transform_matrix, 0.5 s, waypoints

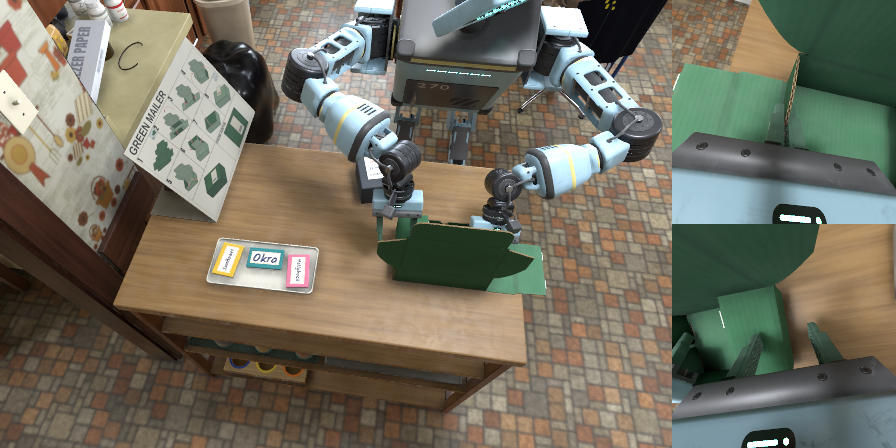R 627 -117 957, 33 8 -94, 5 -100 -7, 63. L 640 117 885, 66 1 -75, 1 -100 -1, 2. Base. Camera 1161 -164 1879, -51 -9 -86, -16 99 -2
right matrix: 0.941 0.052 0.334 0.627 0.027 -0.996 0.081 -0.117 0.337 -0.067 -0.939 0.957; gripper: 0.063
left matrix: 0.754 0.015 0.657 0.640 0.007 -1.000 0.015 0.117 0.657 -0.007 -0.754 0.885; gripper: 0.002
base: 0.000 0.000 0.000

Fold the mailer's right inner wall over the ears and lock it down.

right matrix: 0.847 0.025 0.532 0.633 0.026 -1.000 0.006 -0.104 0.532 0.008 -0.847 0.904; gripper: 0.051
left matrix: 0.747 0.015 0.665 0.639 -0.001 -1.000 0.024 0.116 0.665 -0.019 -0.747 0.874; gripper: 0.000
